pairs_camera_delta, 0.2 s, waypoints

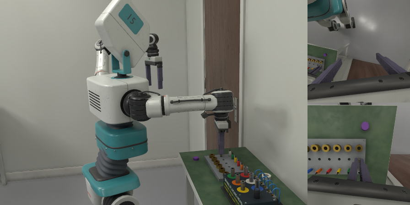R 338 243 1536, 6 97 23, 5 -24 97, 8. L 5 -99 1757, 5 97 23, -45 -18 87, 128. Base. Camera 652, -5 -97 -23

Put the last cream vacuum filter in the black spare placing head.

R: position x=-13 y=-23 z=-118 rotation rx=-0.4 ry=-0.1 rz=+0.1 grip=-2 | L: position x=+0 y=+0 z=-1 | base forward=+0 left=+0 turn_left=+0.0
